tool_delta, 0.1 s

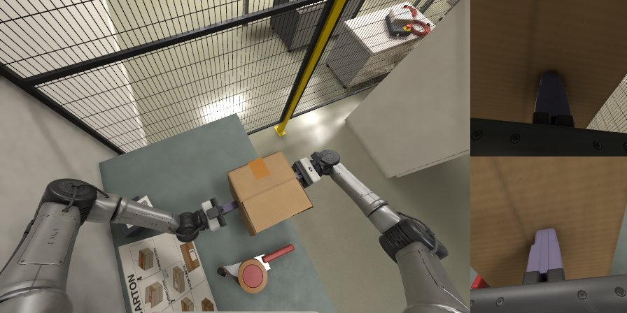R 190 691 174, -91 0 -41, -41 3 91, 0. L -3 691 87, 91 0 41, -41 4 91, 0. Base. Head 0 69. Camera 1740, 0 93 36, 100 0 0

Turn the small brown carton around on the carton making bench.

R494500503499501534500 L506501504501500467501 B500500500
